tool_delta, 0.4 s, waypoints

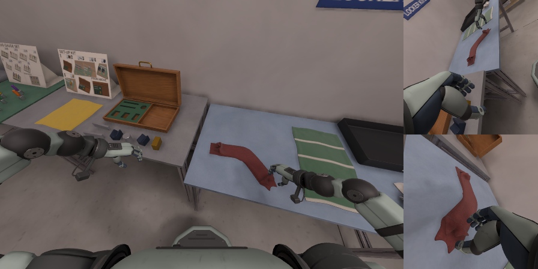R 338 603 243, -2 100 4, -40 -4 92, 43, tips 12 11 105, 18 67 105, 3 67 106, -11 67 102. L -272 471 254, 1 100 0, -86 1 -50, 42, tips 13 -12 104, 18 -67 105, 3 -67 106, -11 -67 102. Base. Head 0 50. Camera 1468, 0 77 64, 100 0 0

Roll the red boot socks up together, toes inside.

R505516551497500499504t500499500i500503500m500501500r500503500 L500500500t500500500m500500500 B500500500
